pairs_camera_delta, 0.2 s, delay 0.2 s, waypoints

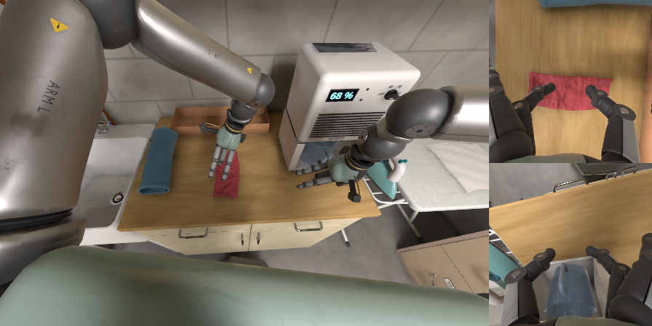R 281 65 538, 1 47 88, -100 -5 4, 48, tips 0 -34 145, 23 102 129, 0 32 147, -23 103 129. L -98 -29 612, -42 55 72, -3 -80 60, 48, tips 0 34 145, 23 -102 129, 0 -32 147, -23 -103 129. Base. Head 6 54. Camera 597, 0 -59 -81

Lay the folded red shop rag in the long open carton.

R: position x=+2 y=+0 z=+0 rotation rx=+0.0 ry=-0.1 rz=+0.1 grip=+1 thumb thumb_x=+0 thumb_y=-1 thumb_z=+0 index index_x=+0 index_y=+0 index_z=+0 middle middle_x=+0 middle_y=+1 middle_z=+0 ring ring_x=+0 ring_y=+0 ring_z=+0 | L: position x=+0 y=+24 z=+32 rotation rx=-0.2 ry=+0.0 rz=+0.2 grip=+1 thumb thumb_x=+0 thumb_y=+0 thumb_z=+0 index index_x=+0 index_y=+0 index_z=+0 middle middle_x=+0 middle_y=-1 middle_z=+0 ring ring_x=+0 ring_y=+0 ring_z=+0 | base forward=+0 left=+0 turn_left=+0.0
